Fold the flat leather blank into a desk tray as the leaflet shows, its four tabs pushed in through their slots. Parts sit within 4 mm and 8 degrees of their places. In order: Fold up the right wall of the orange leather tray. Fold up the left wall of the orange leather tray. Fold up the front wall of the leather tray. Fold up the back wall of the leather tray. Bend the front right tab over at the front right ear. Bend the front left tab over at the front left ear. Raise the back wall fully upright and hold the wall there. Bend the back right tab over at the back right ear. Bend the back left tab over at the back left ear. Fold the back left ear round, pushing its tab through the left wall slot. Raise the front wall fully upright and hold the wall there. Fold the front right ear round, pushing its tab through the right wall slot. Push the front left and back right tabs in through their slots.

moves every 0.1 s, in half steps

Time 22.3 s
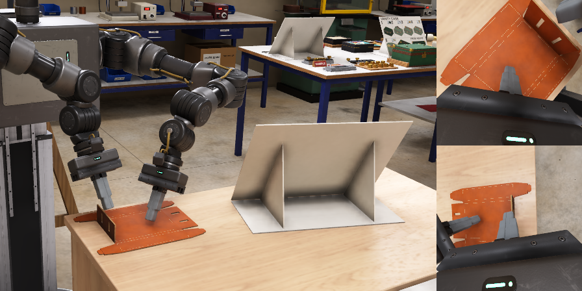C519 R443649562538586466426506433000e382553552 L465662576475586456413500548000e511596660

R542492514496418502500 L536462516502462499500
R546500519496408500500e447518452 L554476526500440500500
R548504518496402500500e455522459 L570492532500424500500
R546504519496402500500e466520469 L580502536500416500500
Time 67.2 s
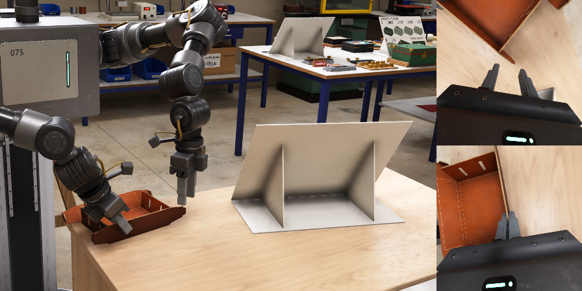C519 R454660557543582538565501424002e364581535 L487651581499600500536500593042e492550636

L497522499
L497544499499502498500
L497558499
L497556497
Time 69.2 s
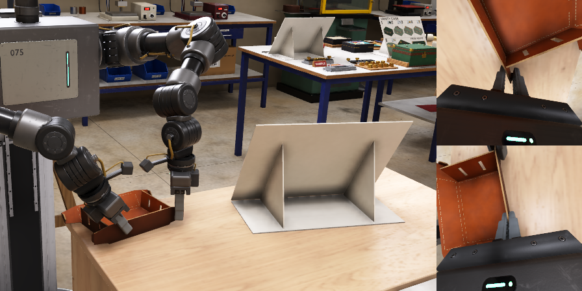C519 R454660557543582538566501424002e364581535 L483662581500600500489500599013e493561634

L504500505500450500494
L503500503500450500500
L502500504500452500497
L502500504500456500500
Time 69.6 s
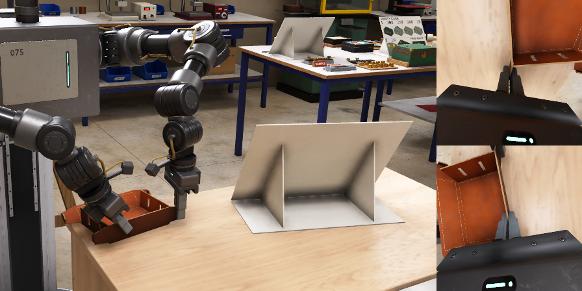C519 R454660558542582538566501425002e364581535 L483662581500600500456500590004e494563634

L502500504500462500500
L502500504499472498500
L503500501497484499497
hold
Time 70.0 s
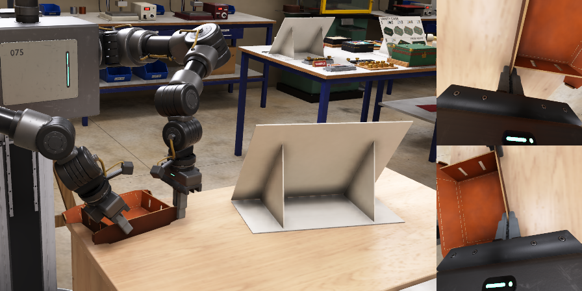C519 R454660557543582538565501424002e364581535 L483662582500600500438500579003e495565635

hold
L503500501500500500539
hold
hold
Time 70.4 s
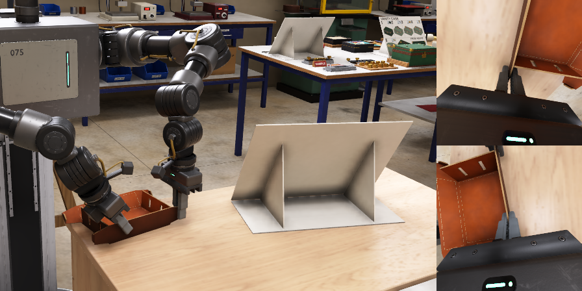C519 R454660557543582538565501424002e364581535 L483662582500600501437499578014e495565635

L503500501
hold
hold
L500496500
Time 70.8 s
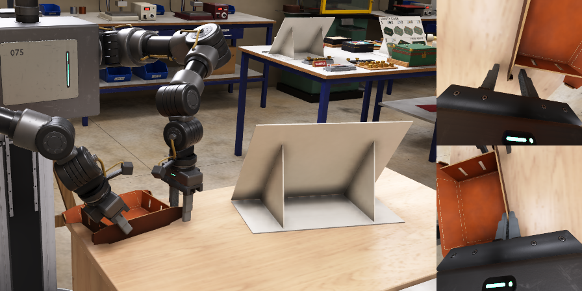C519 R454660557543582538565501424002e364581535 L483662582500600500438500578042e496565635

L500478500
L499458498500498500508
L497444497500488500500
L491444495500474500500e494462505
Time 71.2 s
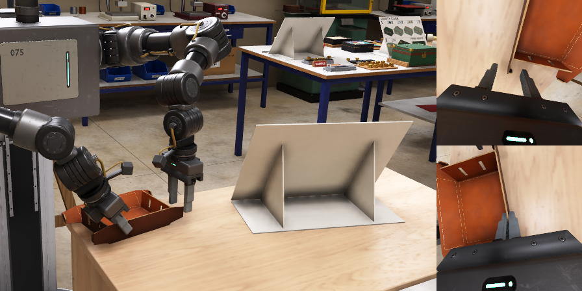C519 R454660557543582538565501424002e364581535 L483654582500600500434500575050e495561636

L487458491500450500500
L481480487500430500500
L480498485500420500500
L479504483500420500500
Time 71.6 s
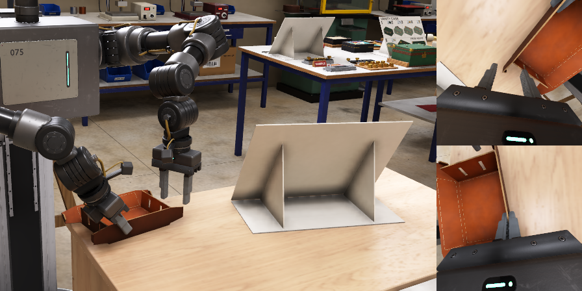C519 R454660557543582538565501424002e364581535 L480650579500600500407500537050e494559635

L483504488500434500500
L487502491500454500500e491502489
L493500494500474500500e490490493
L497500497500488500500e491486495
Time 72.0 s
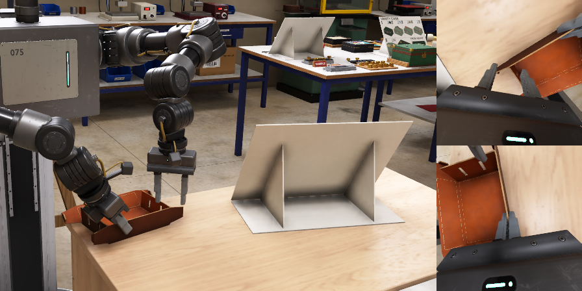C519 R454660557543582538565501424002e364581535 L477651578500600500400500509050e492560633

hold
hold
hold
L500520500
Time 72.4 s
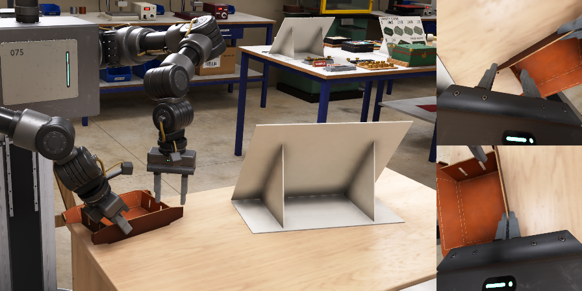C519 R454660557543582538565501424002e364581535 L477651577500600500400500508050e492559633

L500538500
L500552500
L502548499498498501495
L500534504500484500500
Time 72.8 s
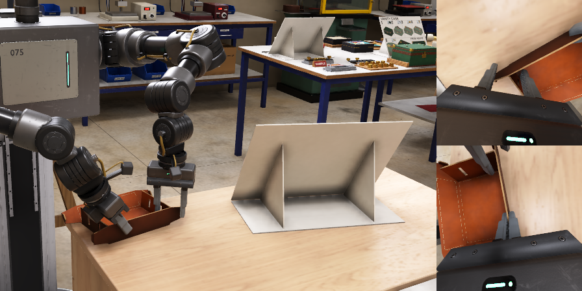C519 R454660557543582538565501424002e364581535 L477660577500600500400500507050e492565632

L500514509500468500492
L497502512499458498493
L495498513500452500492
L494500511500452500492
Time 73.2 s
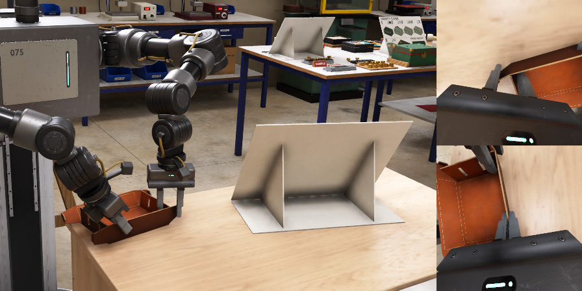C519 R454660557543582538566501425002e364581535 L477661580500600500403500478030e494568633

L493500510500454500492
L491500509500458500491
L491500504500460500500e501496502
L493500503500464500492e497492499
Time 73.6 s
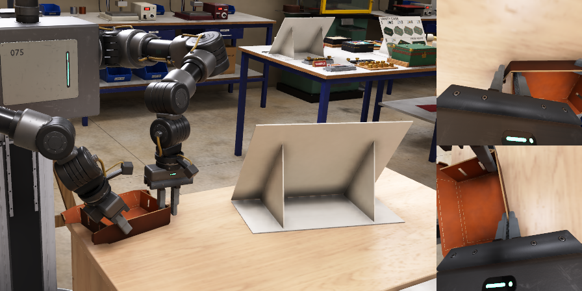C519 R454660557542582538566501425002e364581535 L475661581500600500411500454021e495569634

L494500501500468500500
L496500500500472500494
L495500498501478502500
L498500501502486499497
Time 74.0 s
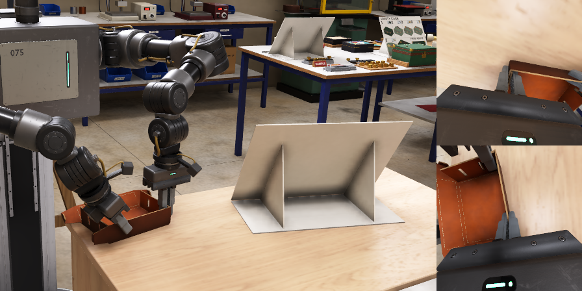C519 R454660557542582538566501425002e364581535 L474661581500600499423500436006e495569634

hold
L498500501500500500500
hold
L498500501500502500497
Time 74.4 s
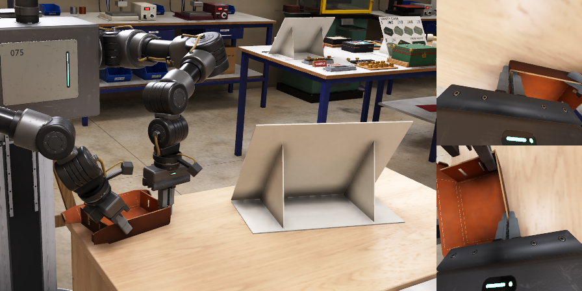C519 R454660557542582538566501425002e364581535 L474661581500600499424500434005e495569634

hold
hold
L500500500500502500535
hold
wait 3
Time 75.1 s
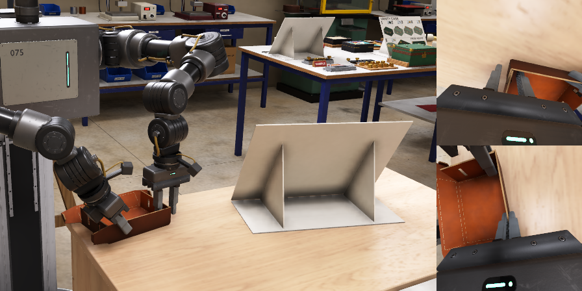C519 R454660557543582538565501424002e364581535 L474661581500600500424500435039e495569634

hold
L500488500
L500466500e494462501
L495448503497506499512e494442507
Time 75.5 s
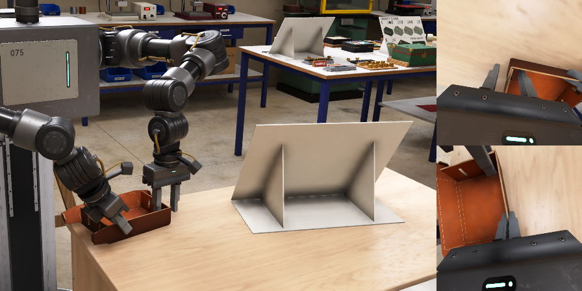C519 R454660557543582538565501424002e364581535 L474658581500600499424500435040e495567634

L487444506493518499500
L475456514485536500500
L464474519477556502500
L452490524469572503500
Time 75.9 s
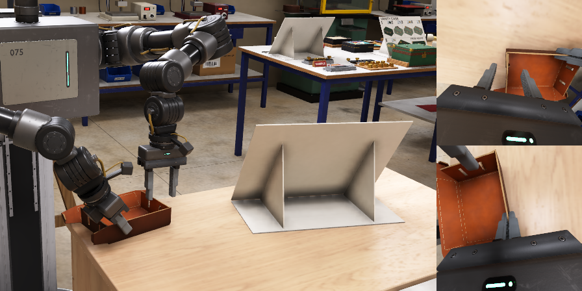C519 R454660557543582538565501424002e364581535 L470650583499600490411495454052e498559640

L443496529462584504500
L435498532460592505500
L432498534458594504500
L433498535458592504500e544536572
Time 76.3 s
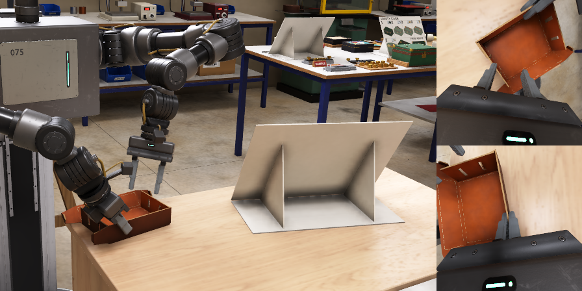C519 R454660557543582538565501424002e364581535 L458649589484594470402488514052e508562653

L433498537460590503500e536538565
L441502534464582503500e530542555
L449510528469572503500
L464528519478550504500
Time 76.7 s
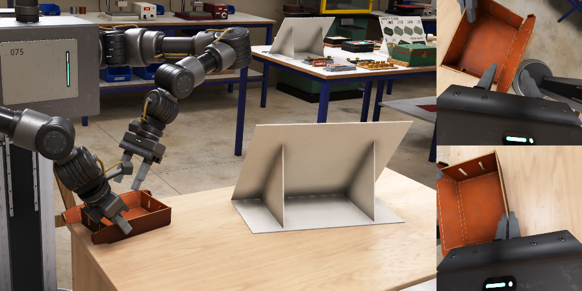C519 R454660557543582538565501424002e364581535 L446649596463585462425497566052e514570664

L482554508488530503500
L499566498496512502495
L506560493
L507542490500500500492
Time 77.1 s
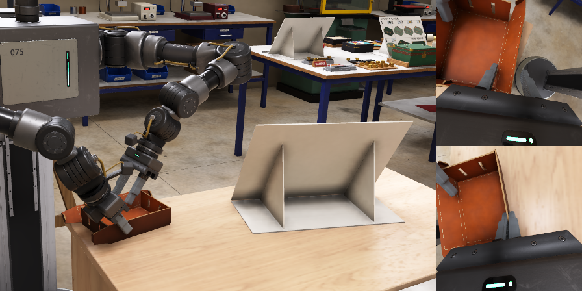C519 R454660557543582538565501424002e364581535 L445660596456582463435500576047e515581665

L505520491500500500492
L506502493500500500492
L506492495500500500493
L506488495500500500492
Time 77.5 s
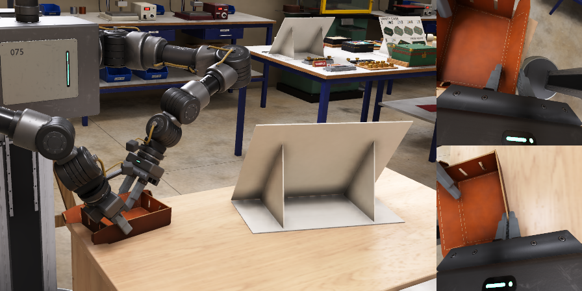C519 R454660557543582538565501424002e364581535 L446662595456582463435500576032e514582664

L505490496500500500492
L504492494500498500492
L506494493500500500492
L506494493500500500492
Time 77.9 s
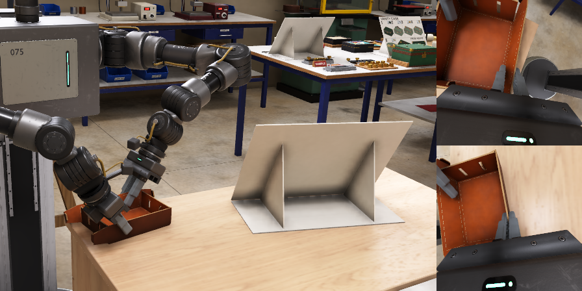C519 R454660557543582538565501424002e364581535 L446661594456582463435500576017e514581664

L506496493500500500493
R498500501497498499528 L506498493500500500495
L506500493497500499496
L505500496500500500497
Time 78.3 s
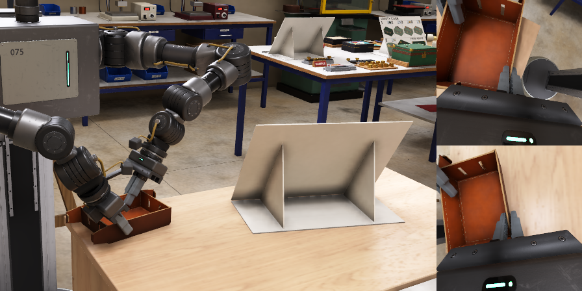C519 R454660557543582537565500424016e364581534 L448660593456582463435500576003e514581664

R502500499500500500500
R498488496
R494468492 L500502500500500500497
R487448491501508502520
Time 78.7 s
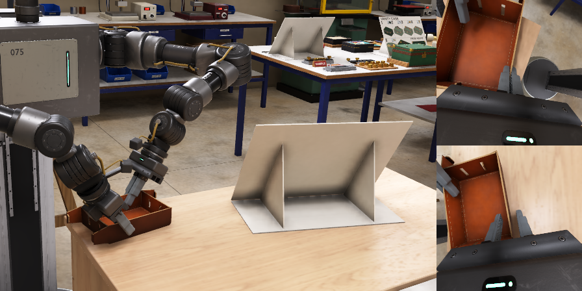C519 R453658556543582537565500424030e363580534 L448660593456582463435500576002e514580664

R480442494503522507500
R472452502507544515500
R469472510509568520500
R466492518512584525500
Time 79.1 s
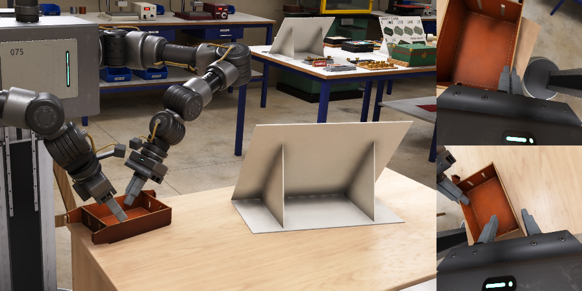C519 R448649556545585528542508410050e356575531 L448660593456582463435500576002e514581664

R464502521513596529500
R462504522516600530500
R461506525517602532500
R459506525515602533500e548478524
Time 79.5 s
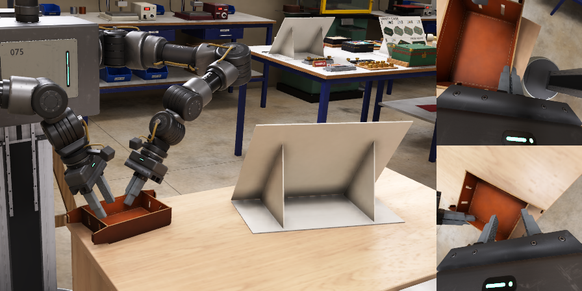C519 R441649561540591509475520405050e358574532 L448660593456582463435501576002e514581664

R457504526515602533500e555472530 Le498494496
R455504527515602533500e559454537
R454504530515604533500e559438543
R456504529513600534500e553432544
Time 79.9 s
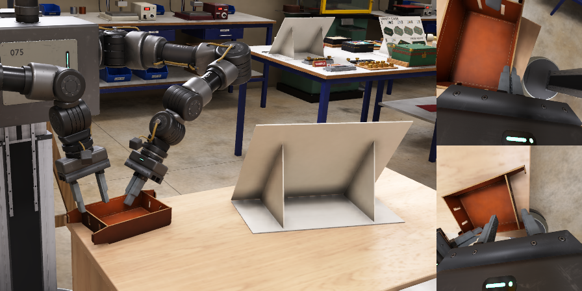C519 R433650565524597498422518440050e368566538 L448660593456582463435500576002e514580664

R458502528514594531500e546446543
R465502525512580525500e532462531
R473502519508560518500e520482519
R483502512505536511500
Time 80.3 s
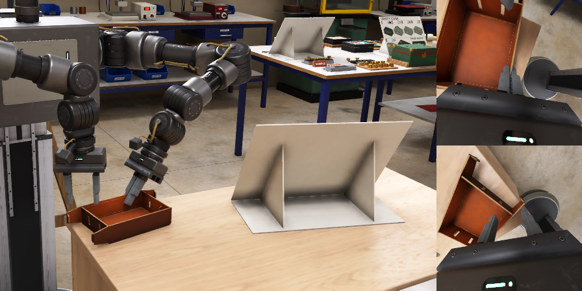C519 R425651571503600498400503499050e375558544 L448660593456582463435500576002e514580664

R492500506503518507500
R496500502
hold
hold
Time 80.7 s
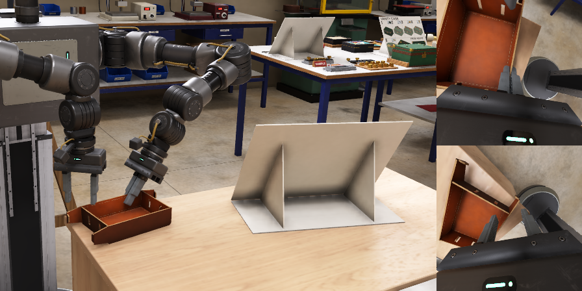C519 R424651572499600500400499508050e375558544 L448660593456582463435500576002e514580664

R501520502
R501538502502502499500
R499552503
R500548500499500498495
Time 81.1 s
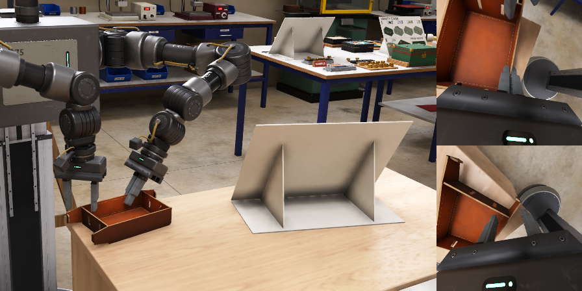C519 R424657572500600501400499508050e376563544 L448660593456582463435500576002e514580664

R501534497499486498500
R503514492499470498492
R504500489500456500493
R505498487500452500492
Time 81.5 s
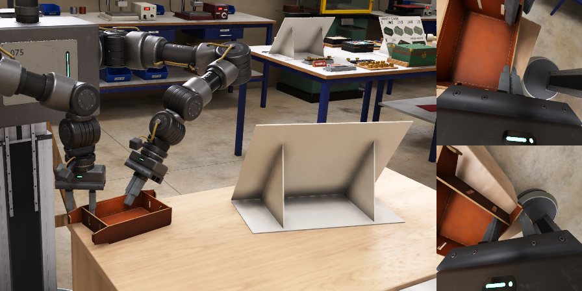C519 R424661571500600500400500495038e377565544 L448660593456582463435500576002e514580664

R506500489500452500492
R507500490500454500492
R507500492500456500492e505486506
R508500494499460498492
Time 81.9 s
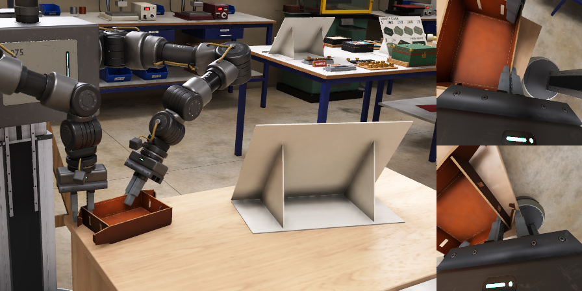C519 R426661569500600501408500460023e377564544 L448660592457582462435501576002e514580664

R507500497499466498492
R506500499500468500492
R506498499500472500494
R504498500500476500495
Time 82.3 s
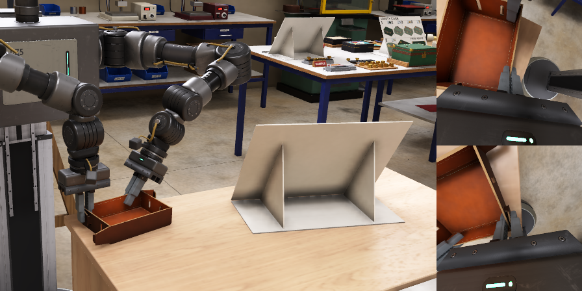C519 R427661569500600501420501440009e378562545 L448660592457582462435501576002e514580664

hold
R502500499498496501497
hold
hold
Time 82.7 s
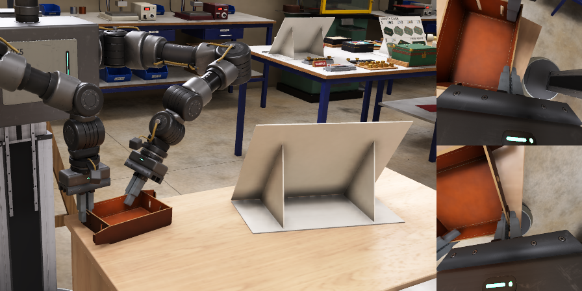C519 R427661569500600501424500435006e379562546 L448660592457582462435501576002e514580664

R502500499499502498535 L498502501501500502528
hold
hold
hold
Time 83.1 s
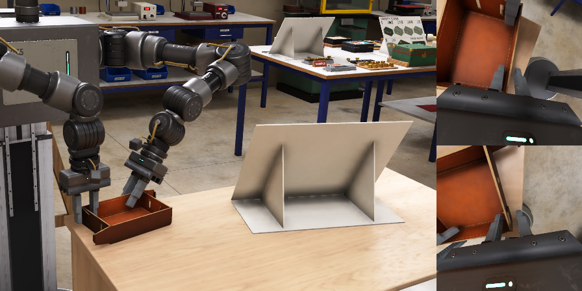C519 R428661569500600500424501435037e378562546 L448660593456582462435500576029e514580664

L500498500
hold
R500496500 L500494500
R500480500 L504478505
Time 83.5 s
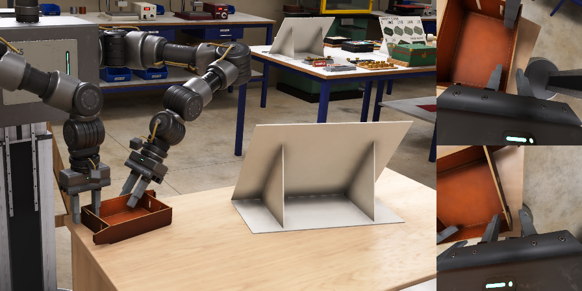C519 R428661569500600500424500436041e379562546 L448660593456582462435500576030e514580664

R501460497500498500510 L510458508502498499520
R507448490500490500500 L515444513504486500500
R515450480500476500500 L517442512510470502500
R534466460500452500500 L517462508518444505500
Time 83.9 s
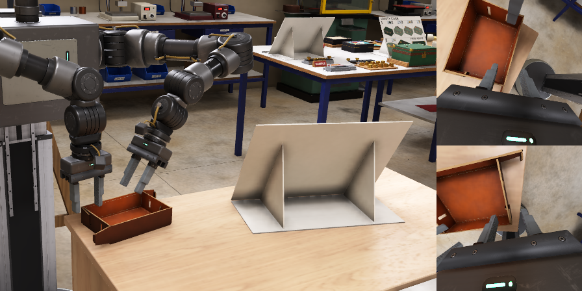C519 R430651566501600500431501428051e377556546 L451649595461583460425496566050e515573668

R550484442500432500500e523478527 L515484504526424508500e491466484
R560498429500422500500 L512500503529410511500e483466464
R558502429500422500500 L515504504532402512500e474458448
R547502443499436498500 L514504507534398511500
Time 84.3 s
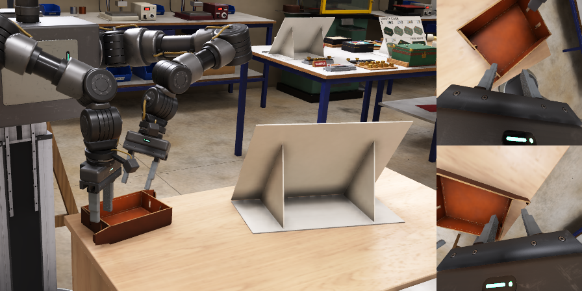C519 R439651555500600501469501405051e383553552 L453649596477588459403483518050e513566663

R534500458499452498500 L512504508534398511500
R518500476499474498500 L510504508534398511500
L511506510534396511500
L512504512535396510500e454466438
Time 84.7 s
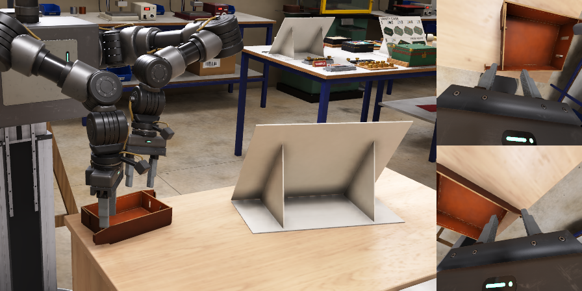C519 R444651549500600501491501400051e386554555 L456650598497596473422481440050e505559650

R500500500498500501500 L510502513534398511500e456472448
L508502512533404509500
L506504513528412509500
L502502510523432507500
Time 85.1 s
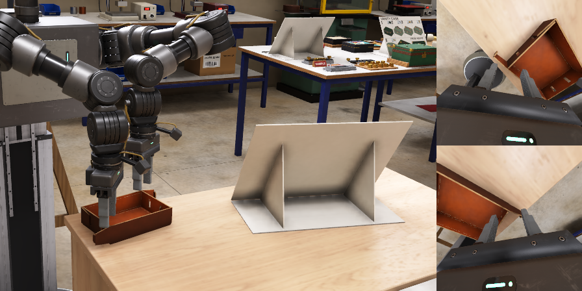C519 R444651549500600500491500400051e387554556 L458651600501600494474494404050e498556642

L501502506515454504500
L500500504508474503500
L501500502503488501500
hold
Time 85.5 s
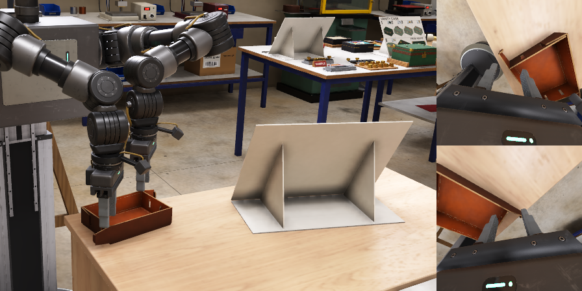C519 R444651549500600500491500400051e387554556 L458651600500600499491499400050e497557640

L500500500
hold
hold
R500520500 L498518501502498499500
R503538501500498500500 L498538501
